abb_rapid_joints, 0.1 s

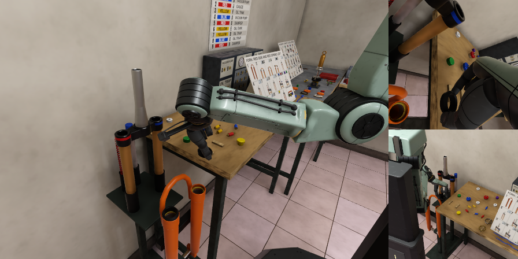R joints -24 7 94 -44 -107 56, 489 34 253, -31 -25 -92, 63 -77 0, 26, tips 20 25 149, 20 87 150, 8 54 76, -14 52 67. Torso joints 749. Base. Camera 300 551 622, 35 -80 -48, -91 -42 3
MoveAbsJ [-24.3,6.5,94.5,-43.8,-106.7,56.0], vmax, fine, tool0;
g_MoveTo 26.0;
Set_thumb [19.7,25.4,148.7];
Set_index [19.8,87.4,149.8];
Set_middle [8.2,53.6,75.6];
Set_ring [-13.5,51.5,67.4];
Set_torso [748.7];
Set_base [0.0,0.0,0.0];

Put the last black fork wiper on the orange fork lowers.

MoveAbsJ [-29.0,10.7,83.6,-42.1,-109.8,65.2], vmax, fine, tool0;
g_MoveTo 10.9;
Set_thumb [20.6,38.0,146.6];
Set_index [21.7,74.8,147.8];
Set_middle [8.2,52.8,76.2];
Set_ring [-13.5,50.7,68.0];
